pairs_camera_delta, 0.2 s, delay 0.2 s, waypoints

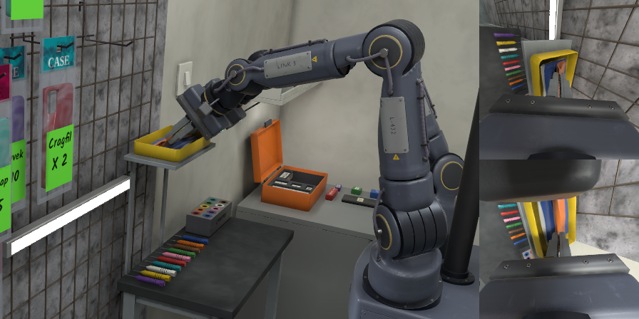R -111 -75 1535, -75 56 36, -60 -80 1, 2. L -147 -50 1434, -72 53 45, -59 -81 0, 2. Base. Camera 713, 10 -95 -28

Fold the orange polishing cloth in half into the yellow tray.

R: position x=+3 y=+5 z=+1 rotation rx=-0.4 ry=+0.4 rz=+0.3 grip=+2 | L: position x=+3 y=+6 z=+0 rotation rx=-0.8 ry=+0.2 rz=-0.3 grip=+1 | base forward=+0 left=+1 turn_left=+0.0
